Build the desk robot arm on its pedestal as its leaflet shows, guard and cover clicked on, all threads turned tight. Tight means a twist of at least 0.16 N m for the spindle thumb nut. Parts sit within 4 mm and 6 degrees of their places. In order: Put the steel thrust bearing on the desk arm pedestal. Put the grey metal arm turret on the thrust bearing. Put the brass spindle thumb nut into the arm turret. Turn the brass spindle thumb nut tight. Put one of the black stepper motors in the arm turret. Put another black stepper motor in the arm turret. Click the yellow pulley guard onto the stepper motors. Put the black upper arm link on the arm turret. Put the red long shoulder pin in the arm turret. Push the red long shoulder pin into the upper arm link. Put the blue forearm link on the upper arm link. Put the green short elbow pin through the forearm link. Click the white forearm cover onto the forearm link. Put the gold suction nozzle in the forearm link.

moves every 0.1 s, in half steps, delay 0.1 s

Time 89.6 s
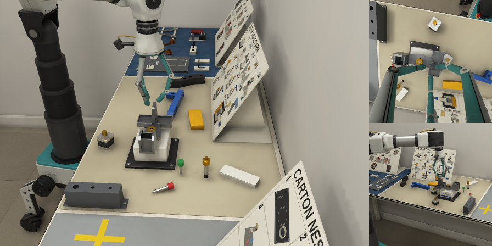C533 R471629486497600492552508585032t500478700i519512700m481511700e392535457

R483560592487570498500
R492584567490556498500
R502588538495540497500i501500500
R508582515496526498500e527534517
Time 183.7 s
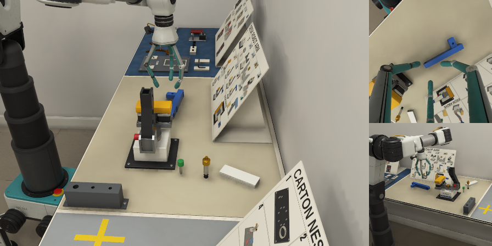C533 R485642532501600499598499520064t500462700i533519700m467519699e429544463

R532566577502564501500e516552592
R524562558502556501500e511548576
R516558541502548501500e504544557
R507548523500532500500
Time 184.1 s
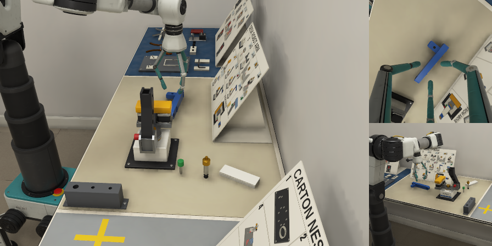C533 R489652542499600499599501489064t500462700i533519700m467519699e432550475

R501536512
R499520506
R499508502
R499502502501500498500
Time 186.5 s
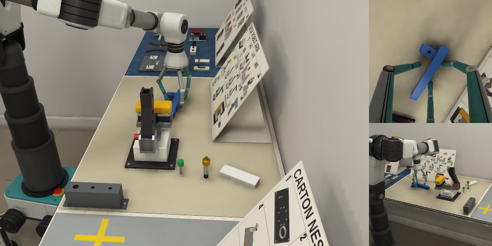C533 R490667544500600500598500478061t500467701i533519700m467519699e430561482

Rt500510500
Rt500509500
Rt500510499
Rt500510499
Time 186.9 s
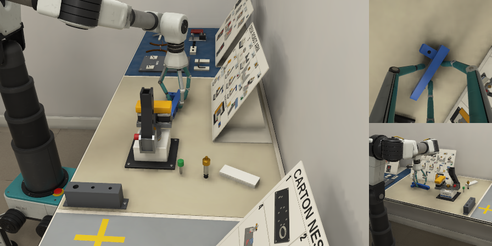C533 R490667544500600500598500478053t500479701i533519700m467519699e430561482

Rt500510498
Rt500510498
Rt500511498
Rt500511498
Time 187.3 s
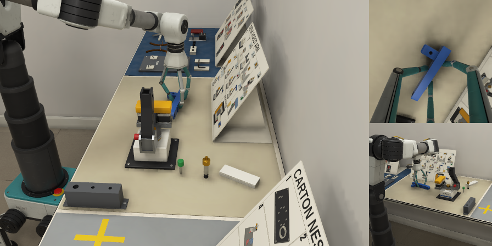C533 R490667544500600500598500478047t500488700i533520700m467520699e430561482

Rt500512497
Rt500514495
R499492502t500514495
R499480502t500514495i499496500
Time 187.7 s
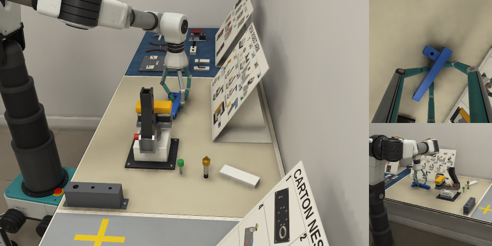C533 R490667544500600500598500478047t500493700i534524700m466523700e430561482

R499470502t500514495m501495500
R499462502
R497464501
R496470503e504480497
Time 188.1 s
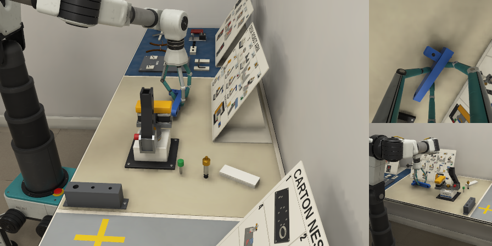C533 R490663544500600500598500478047t500495699i534526700m466526700e431559481

R496480503
R499488502
hold
R499496502
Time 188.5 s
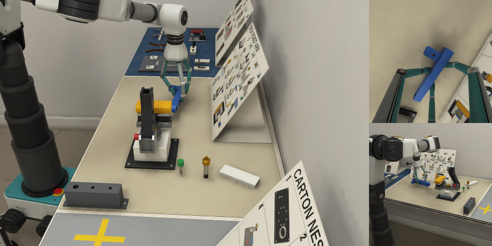C533 R490660544500600500598500478047t500496699i534526700m466526700e431556480

hold
hold
R493480497500500496500
R489462486500500491500
R485436471498498481500
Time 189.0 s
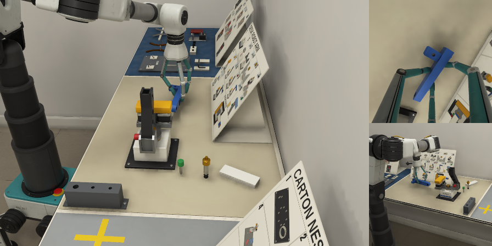C533 R490658544501600500598499478047t500496699i534526700m466526700e431555477

R487418456498496472500
R493404444497496465500e482432398
R498398435497496459500e475430398
R501398428495494455500
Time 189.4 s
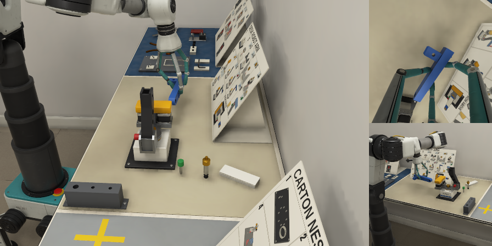C533 R490645535517598499596483480047t500496699i534526700m466526700e428544461

R502400421494494451500
R500406416493494450500
R500412411494494448500
R496418410494494448500e434488396
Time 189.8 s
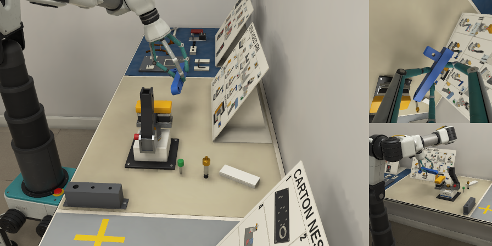C533 R492628521545589497588455484047t500496699i534526700m466526700e420537442

R493424408494496448500e427498397
R485430405492496447500e421510401
R480438402493496446500e413522403
R474444401491496445500e404530404
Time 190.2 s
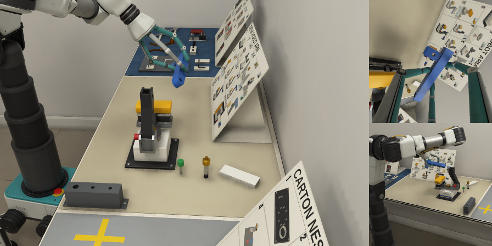C533 R493614505570572495571430489047t500496699i534526700m466526700e407538426

R470448400491496445500e395538408
R465454397490496447500
R458460396490498447500e368566415
R451468393490498447500
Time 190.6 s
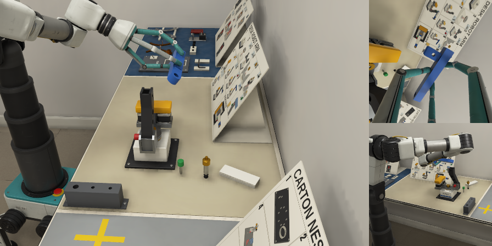C533 R490606489587550494549413493047t500495699i534526700m466526700e394542414

R445474392491498445500
R440478392490498447500e350550447
R438484398491498449500e364534460
R442490408490498455500e386518470
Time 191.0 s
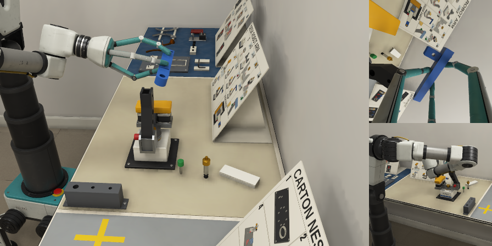C533 R481599468598517493517402499047t500495699i534526700m466526700e365554401

R447494420491498463500e412504480
R458498434493498472500e434496486
R468500447495500482500e448490489
R478506467
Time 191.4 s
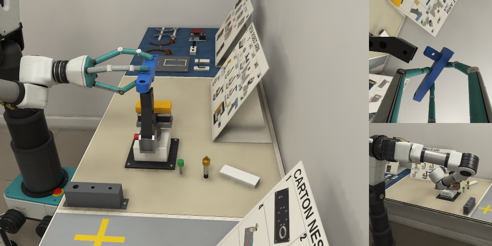C533 R472597454600497493497400504047t500495699i534526700m466525700e352554398

R489514486
hold
R499506502
hold
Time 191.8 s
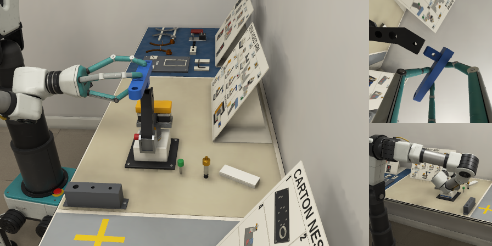C533 R470599451600494493495400504047t500495699i534526700m466525700e351555398

hold
hold
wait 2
R498502504499500497500
R498508504
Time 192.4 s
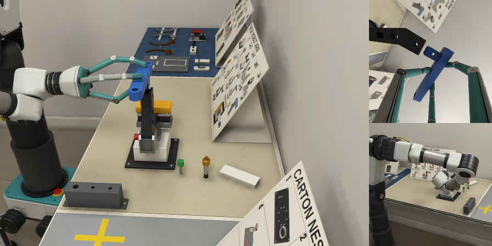C533 R470599450600494493495400504047t500495699i534526700m466525700e351555398

R498514504
R498514504501500498500
R498516504
R498520504
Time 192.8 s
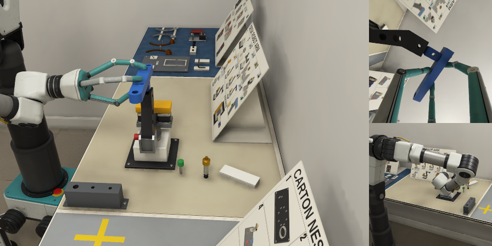C533 R470602451599493493493400504047t500495699i534526700m466525700e353556399

R499526502
R499528502
R499530502
R497532501
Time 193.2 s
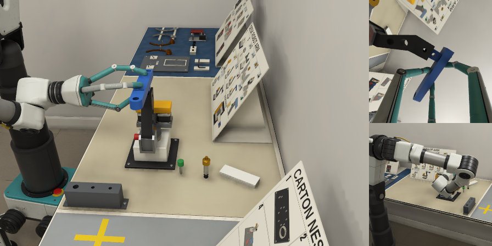C533 R470606450599493493493400504047t500495699i534526700m466525700e355559400

R497526501
R499518502e495514502
hold
hold
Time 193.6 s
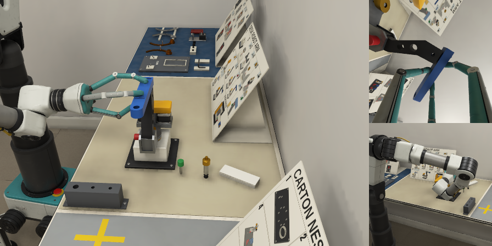C533 R471611450599493493493400504047t500495699i534526700m466525700e355562400

hold
hold
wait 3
Rt500496498i513508500m487508500
hold
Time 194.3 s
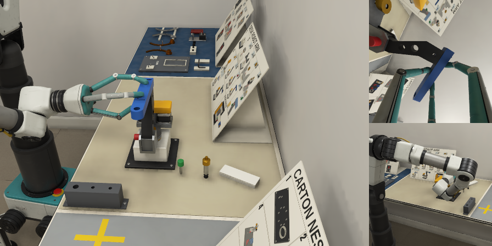C533 R471611450599493493493400504049t500495699i535527700m465526700e355562400

Rt500496498i513507500m487508500
Rt500494499i509505499m491505499
Rt500490501i503502500m497501500
Rt500490503i501499500m500499500
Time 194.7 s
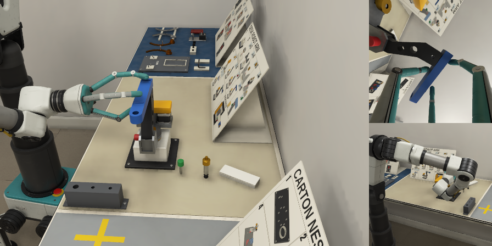C533 R471611450599493493493400504078t500487697i550536700m450535700e355562400

Ri499496500m501496500
Ri500495500m500496500
Ri501496500m499497500
Rm499498500
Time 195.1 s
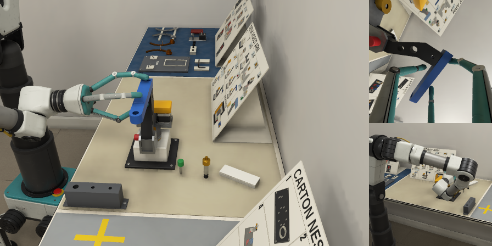C533 R471611450599493493493400504078t500480700i550531700m450531700e355562400

hold
Ri501498499
Ri501497499
Ri501496499
hold
R496498503
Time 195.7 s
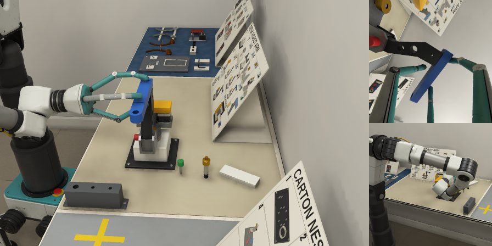C533 R471611450599493493493400504078t500480700i551529699m450529700e355562400

R488500503i499497501
R476500504i498498502
R460502505i496499502
R451500506i495499501
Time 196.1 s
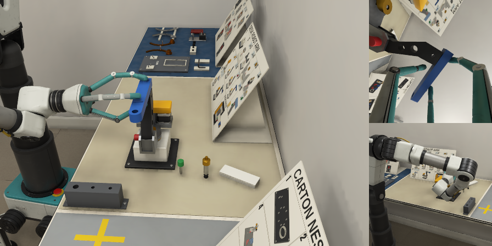C533 R468611450599493493493400504078t500480700i551529700m450529700e353562400

R451500506i497500500
R463500504i500500498
R478498505i502501499
Ri503501499
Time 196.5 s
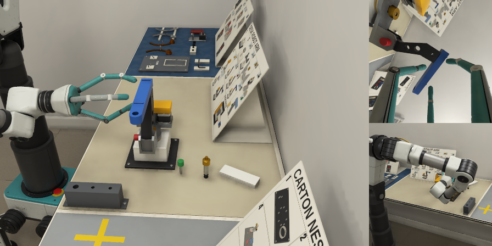C533 R462612451599493493493400504076t500480700i547528700m450529700e350561399

hold
Ri502500500
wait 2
R498478513504500502500t500499500i496497500m503498500
R498458523506500505500i491495500m508495500
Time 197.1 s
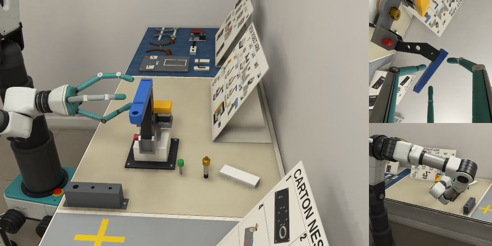C533 R460612451599493493493400504078t500480700i550529700m450529700e349561399

R503430537513500510500i490494500m510494500
R513412544521500517500i490494500m510494500e479460488
R528404544529500523500i490494500m510494500
R545406541535500528500i490494500m510494500
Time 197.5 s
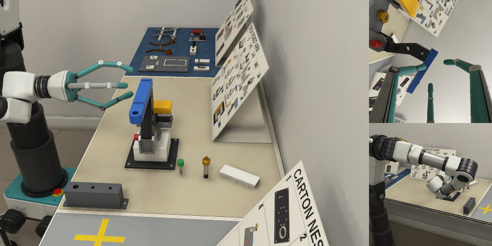C533 R462601456600500492500400495061t500479700i538522700m461523700e347556398

R561422531540502532500i489494500m510494500
R574438522545506537500i489494500m511494500
R588460511551510542500i489494500m511494500e549466503
R596482503554516545500t500501500i499499500m501499500e564460504
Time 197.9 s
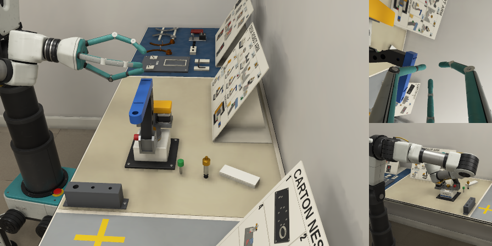C533 R471591460598518493516404475043t500479700i527515700m472516700e349552397

R597504495555520548500t500507497i492495497m508495497e578462513
R596524490556524551500t500499500i498499500m502498500e581462516
R591544486554528550500i496498500m504498500e585468522
R585556485553532552500t500498501i501500501m500500501e588470529
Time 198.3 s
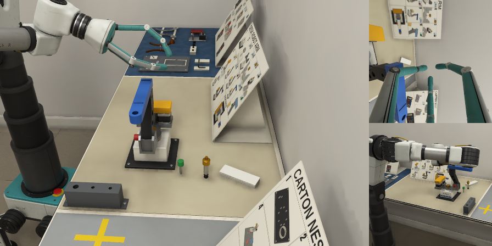C533 R489594459587549494536428441029t500482699i519511699m480511699e366545400

R576570481549538552500t500510497i488493496m512493496e590476534
R567580481546540553500t500499500i499500500m501499500e592482539
R556594480542544551500t500496501e590486543
R547602480540546552500e591500550
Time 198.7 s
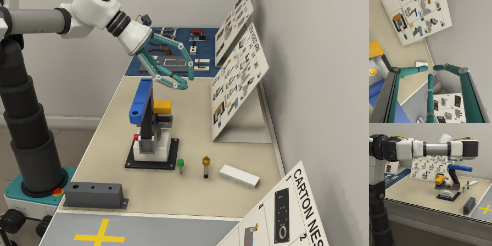C533 R501608455567574495538460416021t500483698i514508698m485508698e382541406

R534608481535550552500e591510556
R522612482531552552500e586520561
R506616483526554552500e583526564
R493614481522554552500e579530566
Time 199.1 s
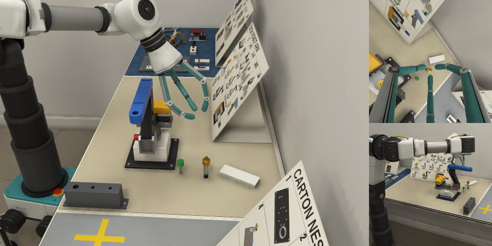C533 R505625452544590497522486404029t500479699i518511699m482510699e393542413

R478604481516552550500
R466586479512550545500
R456558477508544539500
R454536476505536531500
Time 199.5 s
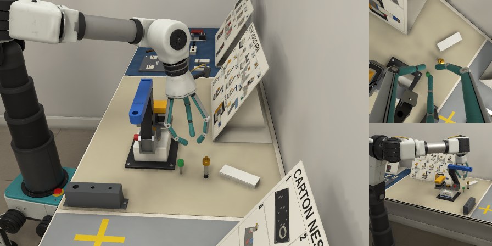C533 R500646448512599499490500401029t500479699i518511699m482510699e406549425

R466526484501522521500
R480522491
R492516498
hold
